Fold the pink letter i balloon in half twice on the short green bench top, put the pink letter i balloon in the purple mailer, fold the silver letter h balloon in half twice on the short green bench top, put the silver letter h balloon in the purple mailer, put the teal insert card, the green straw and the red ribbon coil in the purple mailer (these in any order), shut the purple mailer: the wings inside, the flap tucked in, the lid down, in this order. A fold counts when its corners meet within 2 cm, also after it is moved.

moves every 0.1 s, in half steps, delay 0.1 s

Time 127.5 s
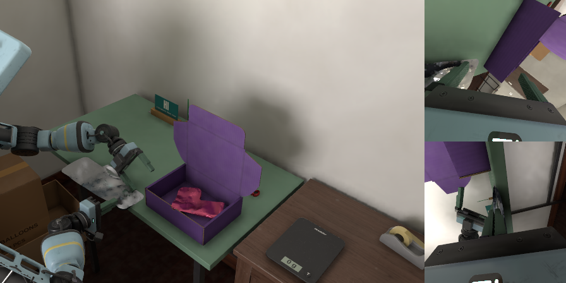C534 R431745511562511578493599492002e421719397 L452733526565550443554417489109e340719560

L489502487518514482500
L487504486520516483500e490510497
L489504487520516483500
L489506487519514485500
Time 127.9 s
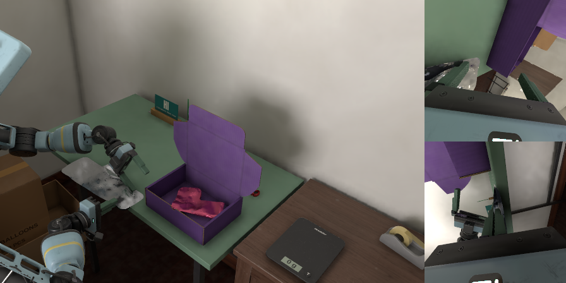C534 R431745511562511578493599492002e421719397 L450732523565549443541413472109e338721560

L491506491514510490500
L494504495509508491500
R500502500503500499500
R500504500504500497500 L498506499
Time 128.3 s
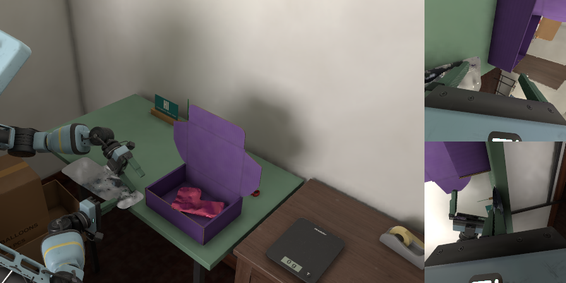C534 R431745511562509578494600493002e421719397 L449732522565549442535413465109e336721560

R500506500504500497500 L500506500502500501500
R500504500504500497512
R500496500e503496504
R500490500501500498515e507492504
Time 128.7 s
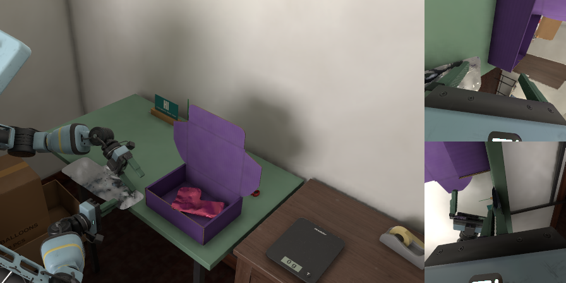C534 R431745510562507578496600495014e421719398 L449732522565550443535413465109e337721560

R499492497
R493500492500502500514
R488502485
R484504483503502499516
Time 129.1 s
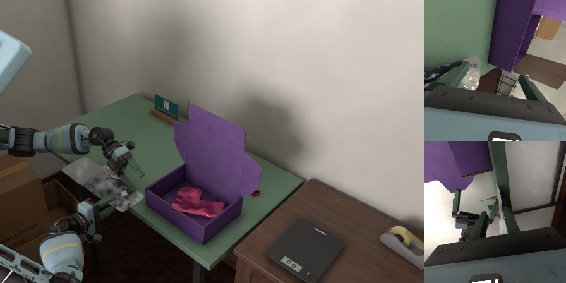C534 R430744509563506578496600495035e421719397 L449732522565549443535413465109e337721560

R486512484504502497500
R489518487504500497508
R493518492501500498500
R499514497
